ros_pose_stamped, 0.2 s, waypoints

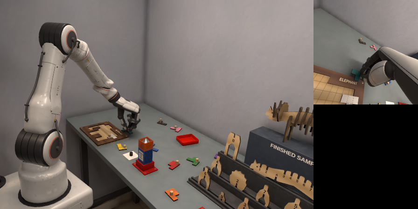R 618 191 52, 2 -1 -100, 92 -39 2, 1, tips 22 53 177, 34 76 178, 9 75 178, -14 58 87, -30 57 79. Base. Camera -255 -775 665, 70 62 -34, 67 -74 5
pose: {position: {x: 0.6176, y: 0.1909, z: 0.0519}, orientation: {x: 0.832, y: 0.554, z: 0.008, w: 0.010}}
gripper: {position: 0.0014}
thumb: {thumb_x: 0.0216, thumb_y: 0.0528, thumb_z: 0.1769}
index: {index_x: 0.0337, index_y: 0.0761, index_z: 0.1784}
middle: {middle_x: 0.0088, middle_y: 0.0749, middle_z: 0.1785}
ring: {ring_x: -0.0139, ring_y: 0.0579, ring_z: 0.0873}
little: {little_x: -0.0301, little_y: 0.0568, little_z: 0.0791}
base: {forward: 0.0000, left: 0.0000, turn_left: 0.000}

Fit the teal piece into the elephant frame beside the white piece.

pose: {position: {x: 0.5683, y: 0.2413, z: 0.0436}, orientation: {x: 0.829, y: 0.560, z: 0.001, w: 0.009}}
gripper: {position: 0.0004}
thumb: {thumb_x: 0.0213, thumb_y: 0.0569, thumb_z: 0.1759}
index: {index_x: 0.0330, index_y: 0.0735, index_z: 0.1776}
middle: {middle_x: 0.0087, middle_y: 0.0731, middle_z: 0.1778}
ring: {ring_x: -0.0141, ring_y: 0.0577, ring_z: 0.0876}
little: {little_x: -0.0303, little_y: 0.0568, little_z: 0.0799}
base: {forward: 0.0001, left: 0.0002, turn_left: 0.000}
